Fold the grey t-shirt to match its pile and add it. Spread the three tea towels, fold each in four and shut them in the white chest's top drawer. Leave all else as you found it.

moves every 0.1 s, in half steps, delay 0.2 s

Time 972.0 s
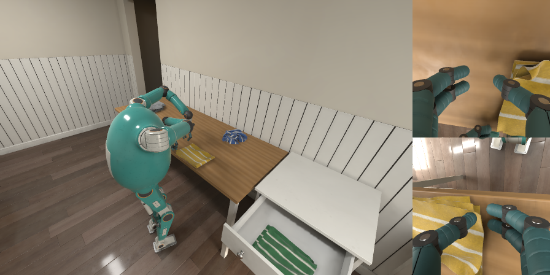C532 R445713539529591471435541563012t500486644i512515646m488515646e475640501 L466707571491599508571512431031t500525646i512477647m488477647e417615604

R501500499
hold
hold
R500486500504502504500 L493484499497506497500
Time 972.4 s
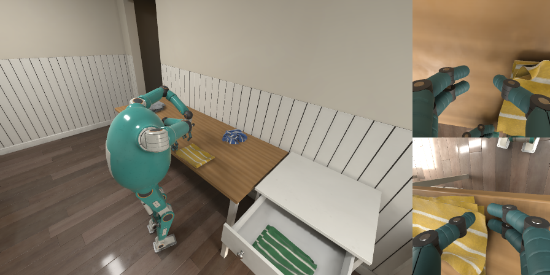C532 R446713539533589469436545562016t500483645i512516646m488516647e473640501 L466707571491599508571512431031t500525646i512477647m488477647e417615604

R501472499509506508500e535478491 L486468501494514492500
R507460493516510512500 L481456497491522489500
R511454488520514513500t500496500i500505500m500504500 L480454495487526488500t500504500i500496500m500496500
R516454485519522512500t500495500m500505500 L484462494491528492500m500495500e456472506
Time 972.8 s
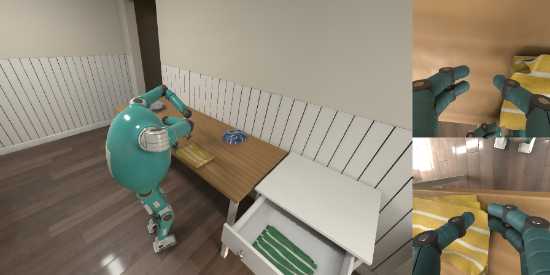C532 R446711538530591471436541565017t500483645i512516646m488516647e477638500 L465704571494600506568509427031t500525646i512477647m488477647e413612605

R520460483517528511500t500496500m500504500 L488474492497528497500m500497500
R527464479517530511500t500493500i500507500m500507500 L491480492499526501500t500506500i500494500m500494500
R533468476515532511500t500496500i500504500m500504500 L494484492499526501500t500504500i500496500m500497500
R538470473515532511500t500491500i500509500m500509500 L495486493500526500500t500509500i500491500m500491500
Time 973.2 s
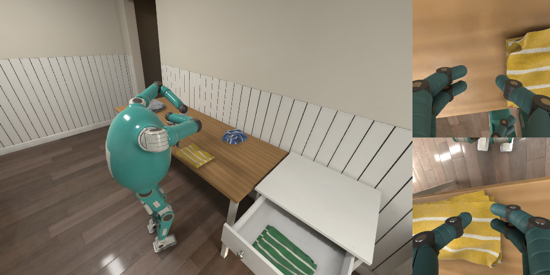C532 R449701536518597482444525579025t500478645i512520647m488520647e491634493 L461696569501600501552500414038t500528646i512473647m488473647e404607607

R545474468516532509500t500497500i500504500m500504500 L495488493500526500500t500503500i500497500m500497500
R551478462516530509500t500490500i500510500m500511500 L498490493500526500500t500509500i500490500m500490500
R553484462515530511500t500497500i500504500m500504500 L501492493500526500500t500503500i500497500m500496500
R545490468510524507500t500491500i500509500m500509500 L503496494500520500500t500508500i500492500m500492500
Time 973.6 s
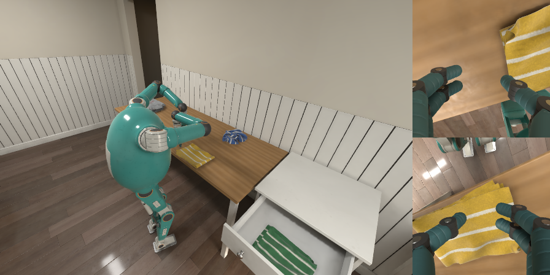C532 R458694529505600492466509594041t500471646i512528647m488528647e510633477 L460692567500600500532500405052t500535646i512466647m488466647e402605607

R532496477507516504500i500506500 L503500497500512500500
R515498489 L500500500500506500500
hold
hold
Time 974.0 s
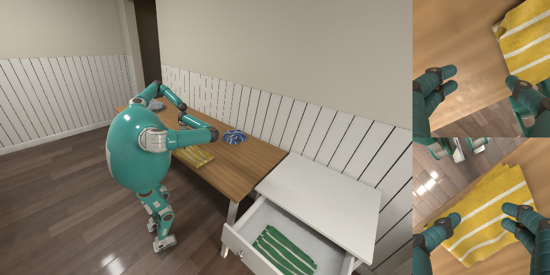C532 R467692523500600500481500598058t500462646i512537647m488537647e517635467 L460692566500600500519500402067t500543646i512458647m488459647e403605606

R499500501500500500500
B499499501
B493495508
B482487522
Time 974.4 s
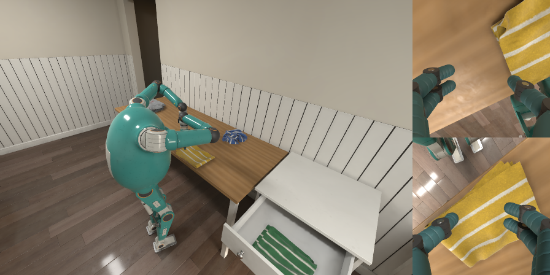C532 R467692523500600500481500598060t500461645i512538647m488538647e517634467 L460692566500600500519500402069t500544646i512457647m488458647e403605606

L497498494 B470479537
B461472548
B456468554
B456468554
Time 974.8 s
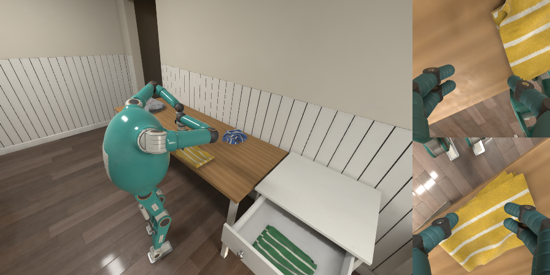C532 R461692520500600499475501597060t500461645i512538647m488538647e514634465 L451692562500600500525500403069t500544646i512457647m488458647e391605598

B461472549
B469478539
R502502503 B481486525
B493494510
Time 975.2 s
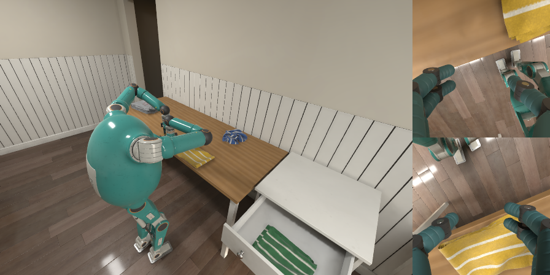C532 R443692502500600500459500591060t500461645i512538647m488538647e504634459 L426691543501600500541500409069t500544646i512457647m488458647e359605567

hold
hold
hold
hold
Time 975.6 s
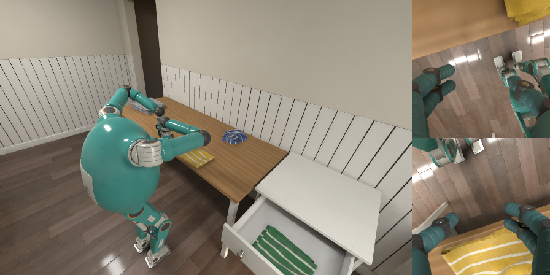C532 R441692500500600500456500590060t500461645i512538647m488538647e504635459 L423692540500600500544500410069t500544646i512457647m488458647e357605564

hold
hold
hold
hold
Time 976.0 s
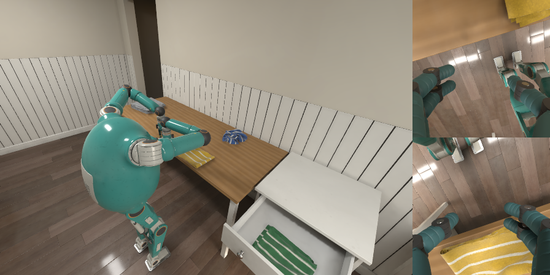C532 R441692500500600500456500590060t500461645i512538647m488538647e504634459 L423692540500600500544500410069t500544646i512457647m488458647e357605564

hold
R511500498502506499500t500499500i500502500m500502500 L506496498502508499500t500501500i500498500m500498500
R521502496503514498500t500496500i500504500m500504500 L514500496503516498500t500503500i500496500m500496500
R532506494504520500500 L519508493504524500500
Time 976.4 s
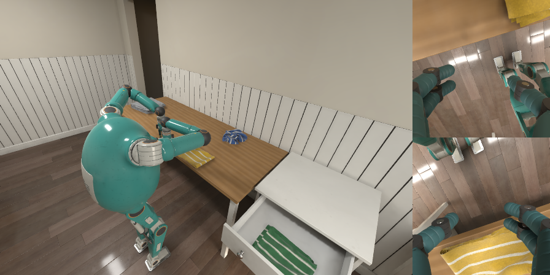C532 R441692500500600500456500590060t500461645i512538647m488538647e504634458 L423692540500600500543500410069t500544646i512457647m488458647e357605564

R538512493504524500500t500496500i500504500m500503500 L521514489504530500500t500504500i500496500m500496500
R543516489504528500500t500496500i500504500m500504500 L525516487504534500500t500504500i500497500m500497500
R545516488504530500500t500496500i500504500m500504500 L526516488506534498500t500504500i500496500m500496500
R546516490506532498500t500495500i500505500m500505500 L527516487506536498500t500504500i500496500m500496500
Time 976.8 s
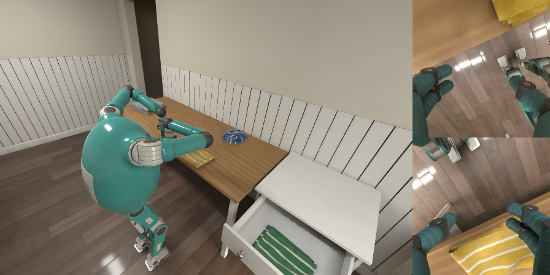C532 R448694499501600503471498596068t500457646i512542647m488542647e509636452 L427693538502600503525503403077t500548646i512453647m488453647e363607564

R546516490506532498500 L527516487504538500500t500504500i500496500m500496500
R546518490504532500500t500495500i500506500m500506500 L529518489504536500500t500504500i500496500m500496500
R547518492504530500500i500504500m500504500 L527518487506536498500e536506496
R546518490506530498500t500494500i500506500m500506500 L527516487506536498500t500504500i500496500m500496500e536504496
